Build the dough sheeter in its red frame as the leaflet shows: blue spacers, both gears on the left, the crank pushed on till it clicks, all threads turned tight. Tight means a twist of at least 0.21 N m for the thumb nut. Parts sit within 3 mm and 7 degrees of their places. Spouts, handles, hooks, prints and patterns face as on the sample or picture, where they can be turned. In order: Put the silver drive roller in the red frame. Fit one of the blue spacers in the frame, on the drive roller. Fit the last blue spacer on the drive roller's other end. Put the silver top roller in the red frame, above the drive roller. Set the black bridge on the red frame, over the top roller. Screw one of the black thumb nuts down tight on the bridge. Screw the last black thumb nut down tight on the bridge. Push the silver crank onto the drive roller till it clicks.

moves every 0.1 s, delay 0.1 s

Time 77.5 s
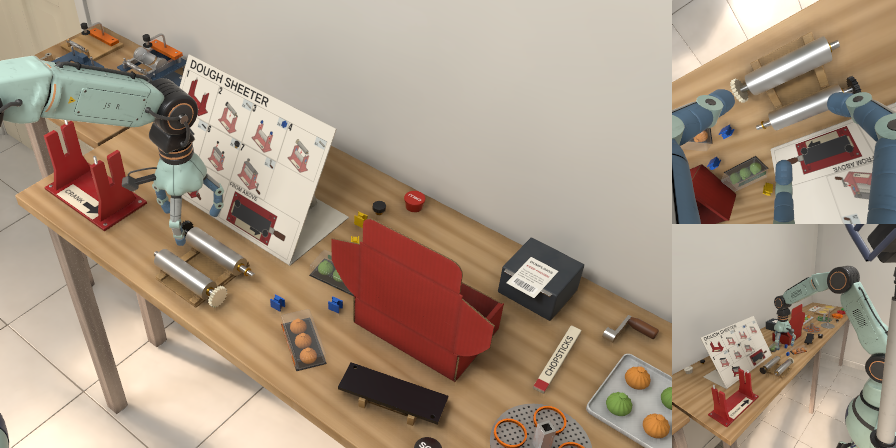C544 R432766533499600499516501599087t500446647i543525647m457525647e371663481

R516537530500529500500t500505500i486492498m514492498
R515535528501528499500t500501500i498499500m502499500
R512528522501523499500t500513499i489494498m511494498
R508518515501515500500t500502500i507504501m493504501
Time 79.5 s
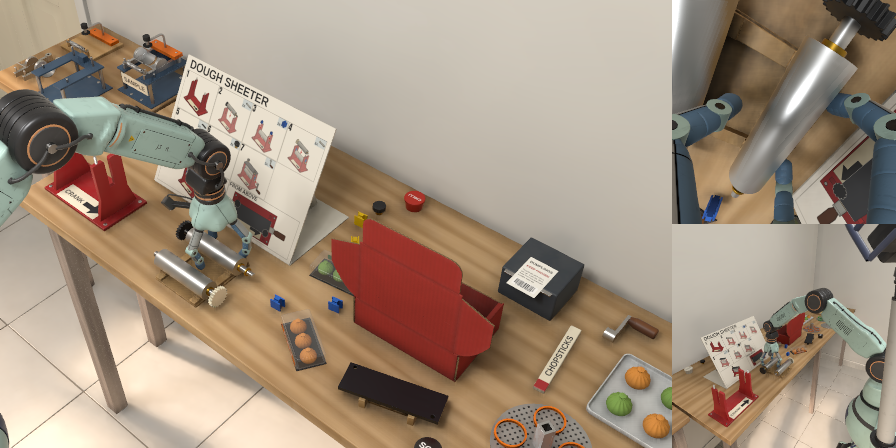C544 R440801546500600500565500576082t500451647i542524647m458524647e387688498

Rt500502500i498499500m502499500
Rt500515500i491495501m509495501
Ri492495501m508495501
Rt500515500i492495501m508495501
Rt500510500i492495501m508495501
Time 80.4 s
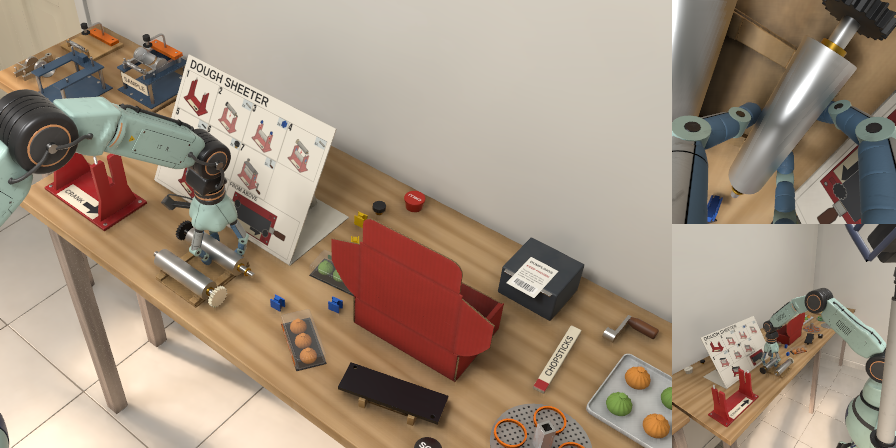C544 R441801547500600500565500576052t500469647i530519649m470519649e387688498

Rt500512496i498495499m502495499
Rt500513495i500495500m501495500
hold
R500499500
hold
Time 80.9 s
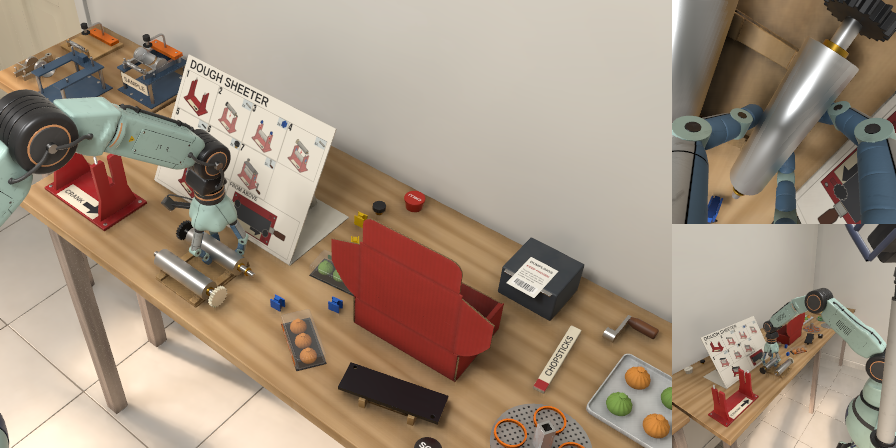C544 R440801546500600500565500576051t500471646i530520650m470520650e387688498

hold
Rt500501500
R500498500
hold
Rt500506499
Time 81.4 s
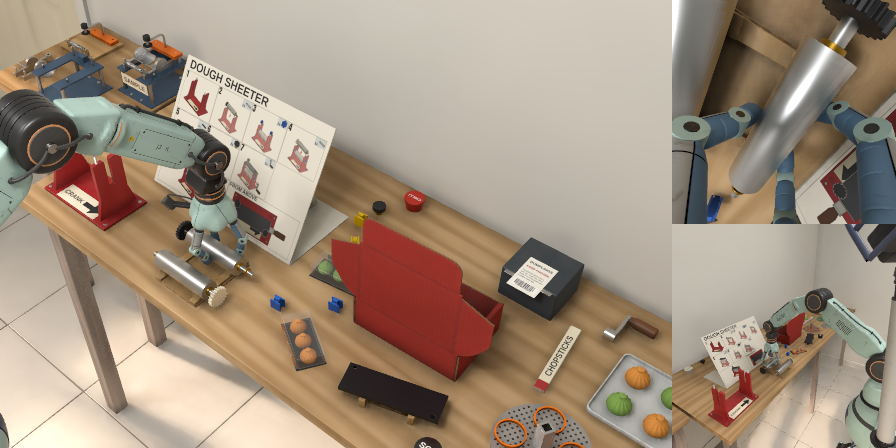C544 R441801546500600500565500576052t500469647i529519650m470519650e387688498

Rt500509498
Rt500512497
R500496500
R500490500
R499479500t500502499
R498467500t500504498
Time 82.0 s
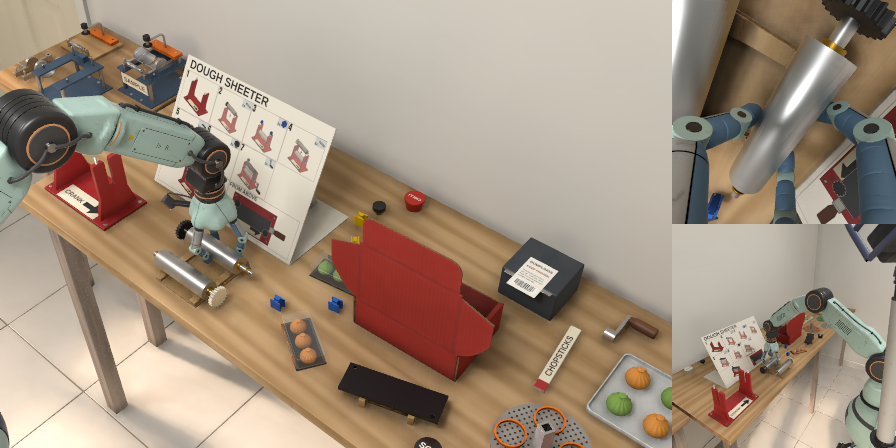C544 R441799546500600500565500576051t500470648i530519650m471519650e387687498

R493457502t500506497
R485455506t500510495
R476457510t500513494
R469460513t500516494
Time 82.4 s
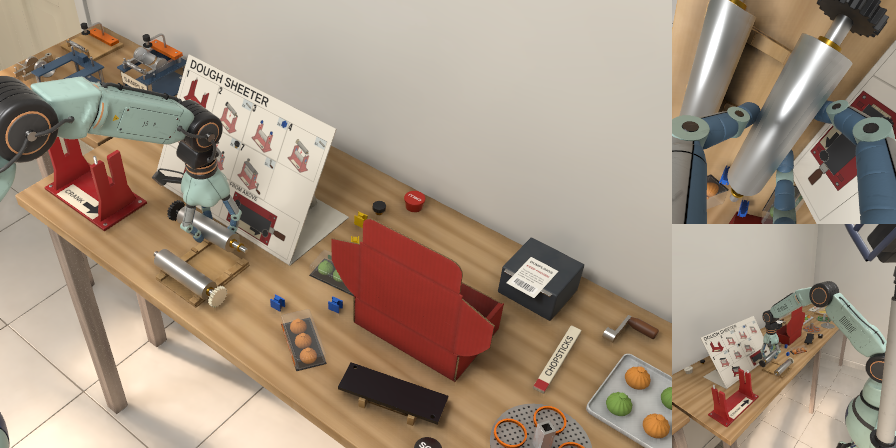C544 R437783548500600500565499576052t500468647i530518650m471518650e381678494

R464460516500499501500
R461463516
R460465518
R459468519
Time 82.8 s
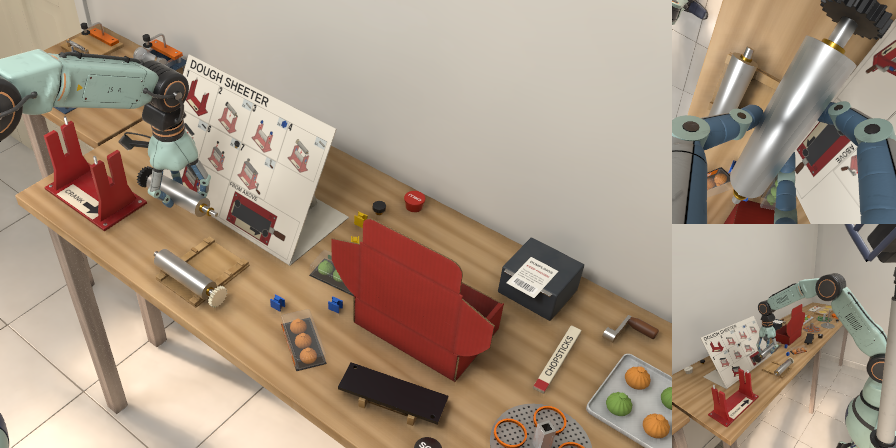C544 R422766554500600500564500577051t500471646i530521650m471520650e371669492

R457472521
R456478523
R455483525
R454488526500500501500
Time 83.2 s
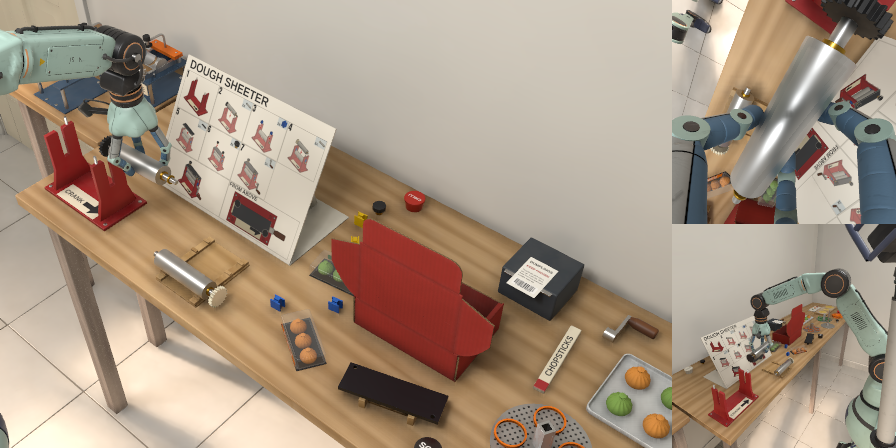C544 R404755564500600500564500577051t500472646i530521650m470521650e361664492

R454495527
R454501527
R454505527
R453508526
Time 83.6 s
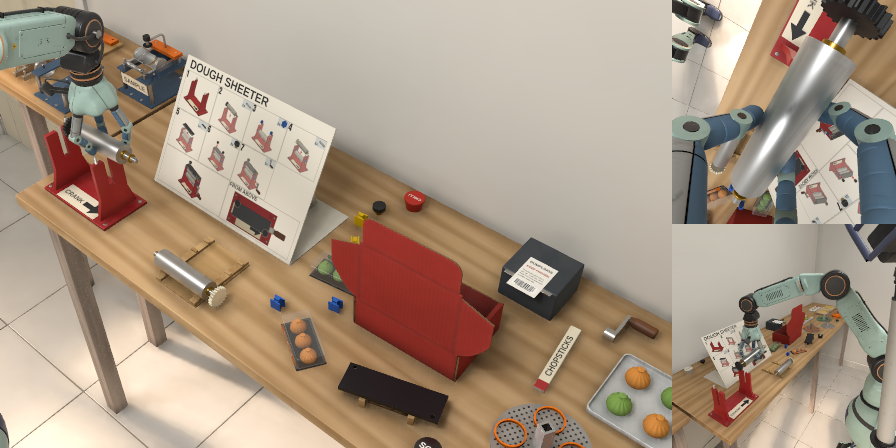C544 R384752576500600500564500577051t500472646i530521650m471521650e354665497

R460509523
R471506517
R483504509
hold
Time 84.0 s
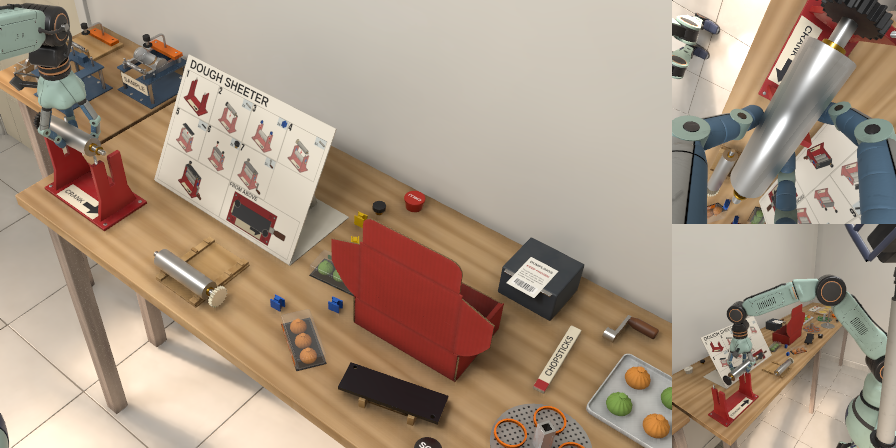C544 R366756586500600500564500577051t500472646i530521650m471521650e349669504

R499499500
hold
hold
R501499504
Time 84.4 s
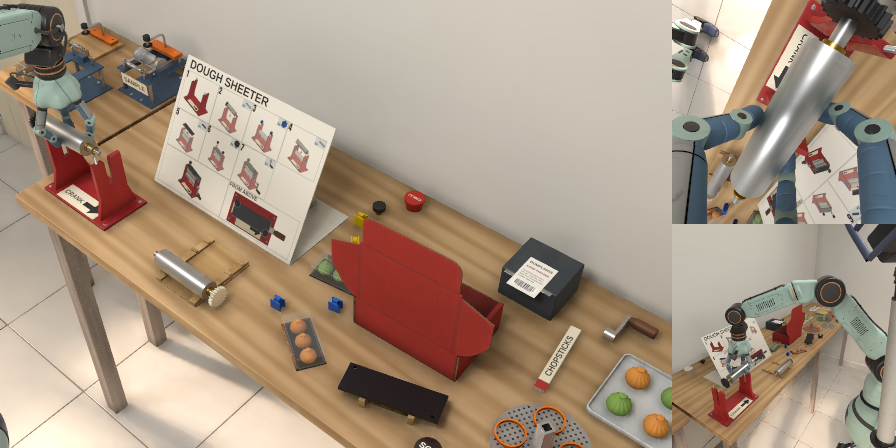C544 R365757587500600500564500577051t500472646i530521650m471521650e348669505

R503500510
R504503518499501500500
R505506524
R504511521500501500500
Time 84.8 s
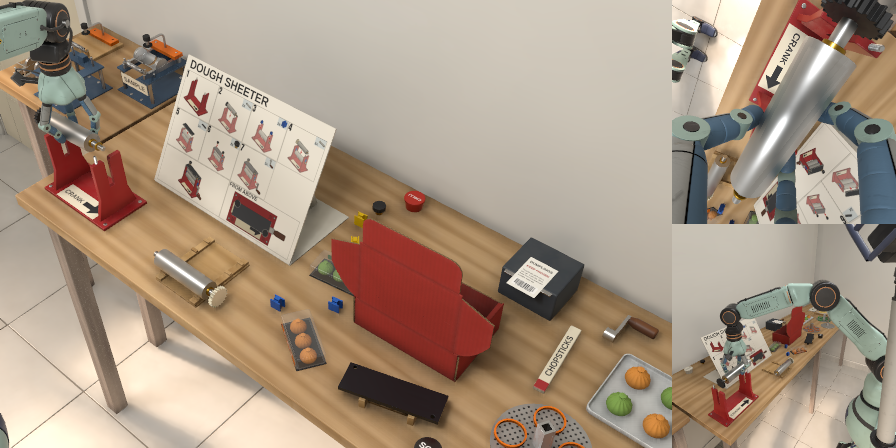C544 R366758593500600499565501576051t500472646i530521650m471521650e349673509

R503514513
R501516506
R500517502
R500513500
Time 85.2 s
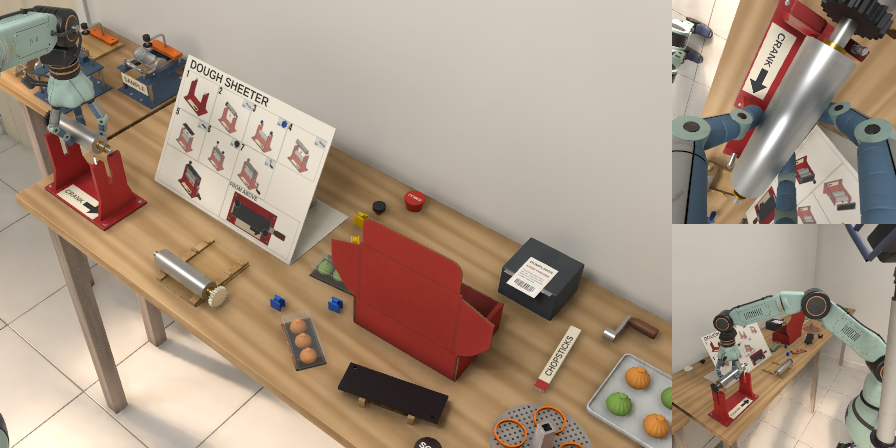C544 R367766598500600499565501576051t500472646i530521650m471521650e350681515

R500508499
R500504499
R500503499
R499502501
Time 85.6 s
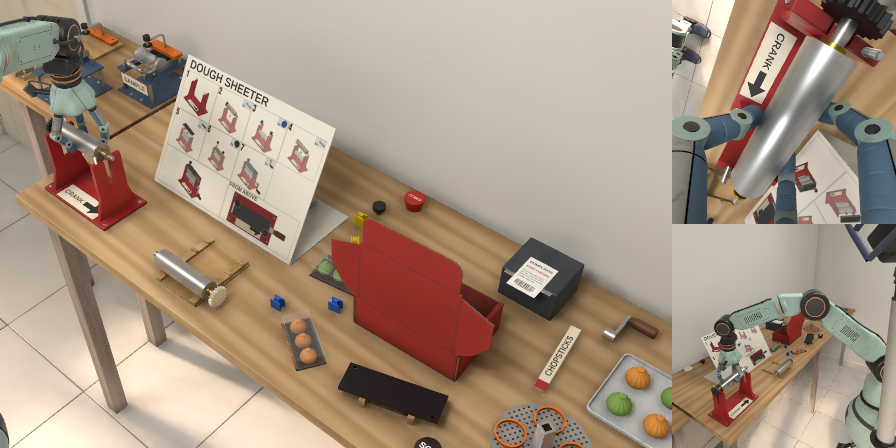C544 R367770598500600499565500576051t500472646i530521650m471521650e350682516

R497501502
R498501502501500502500
R500502500502500503500
R500504499503501503500
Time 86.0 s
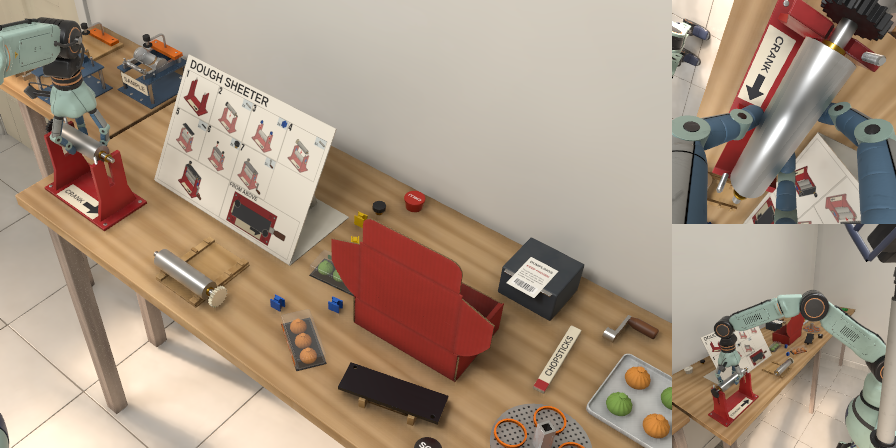C544 R367771598498600500565501576051t500472646i530521650m470521650e350682517

R501505499503501503500
R501503500501500502500
hold
R500499500
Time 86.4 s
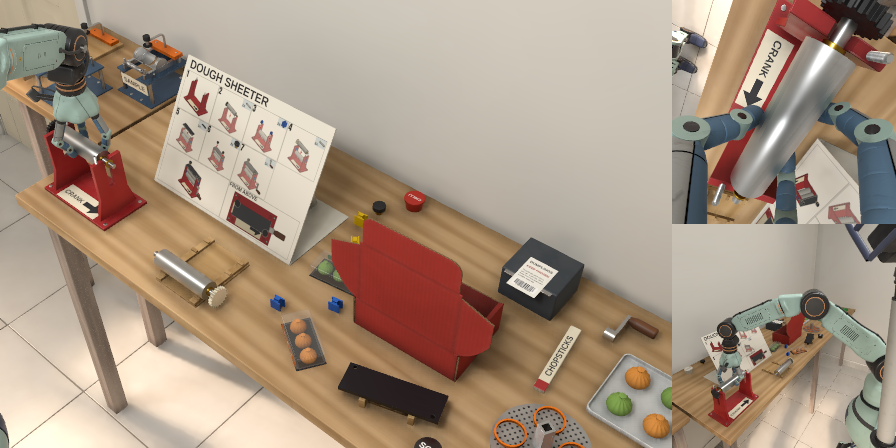C544 R367773598495600503566501575051t500472646i530521650m470521650e351682516

hold
R500499500
R500502500
R500507500
R500515500
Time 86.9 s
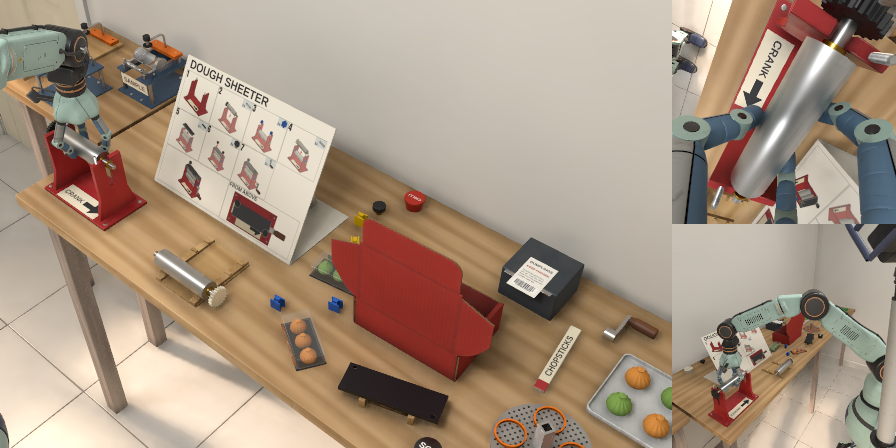C544 R367774598495600503566501575051t500472646i530521650m470521650e351682516

R501521500
R501524500
R500521500
R500515500t500500502
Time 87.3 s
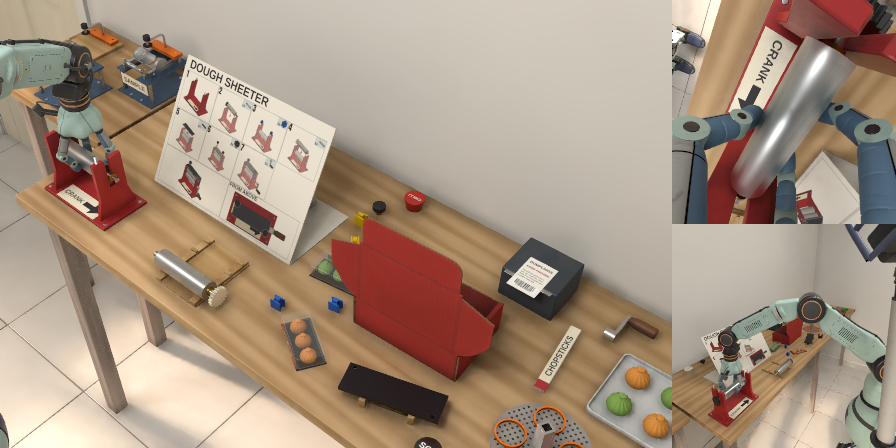C544 R367784598495600503566501575051t500472646i530521650m470521650e352685518

R501508500t500500503
Rt500501503
R499500499t500506500
Rt500510497
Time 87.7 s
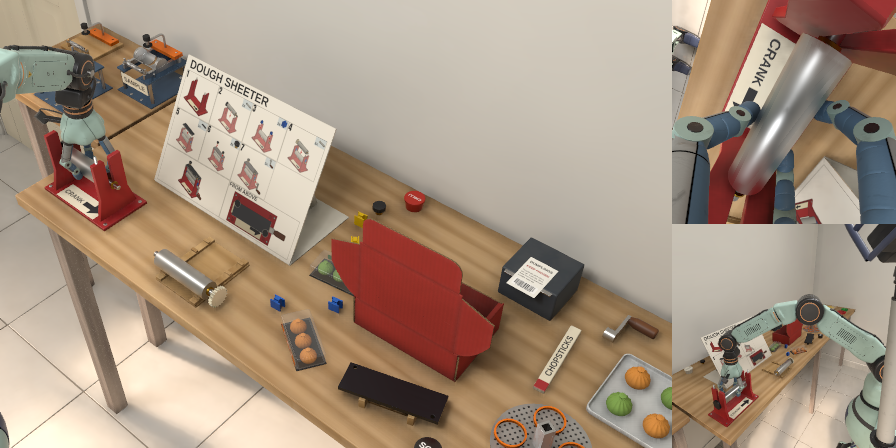C544 R367787598495600503566501575052t500468649i530519650m471518650e353687519

R499500499t500512494
Rt500487499i509505500m490506500
Rt500483501i511506500m486507501
Rt500478502i512505500m486507501
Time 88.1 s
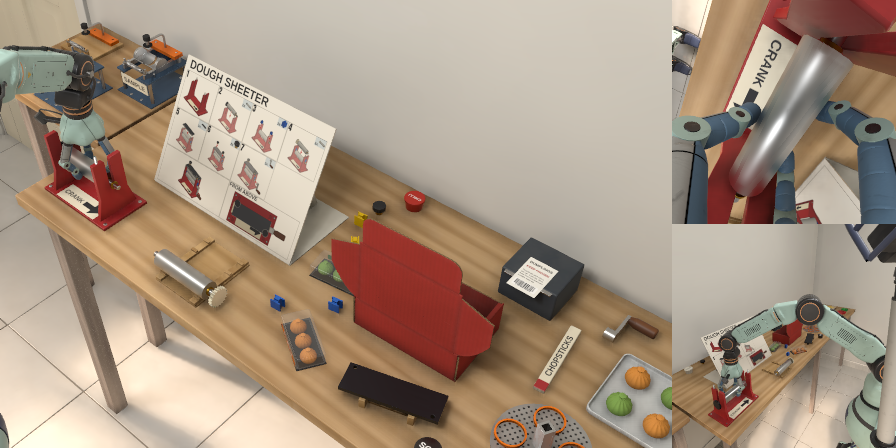C544 R367787598495600503566501575059t500465648i533521650m467521650e352687519

R500501500t500483499i509504499m486507500
Rt500495498i503500498m490505498
R500501500t500502498
Rt500506499i499499498m495502497
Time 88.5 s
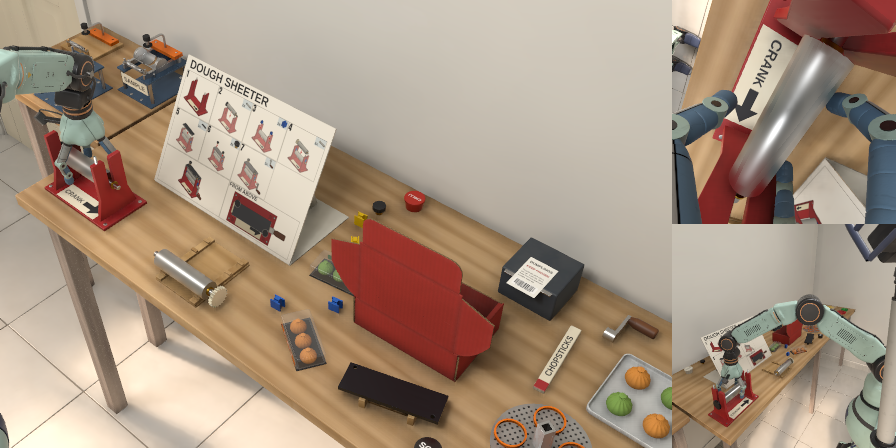C544 R367787598495600503566501575089t500447648i542525649m452529650e352687519

Ri499499498m496502497
hold
Rt500502500
hold
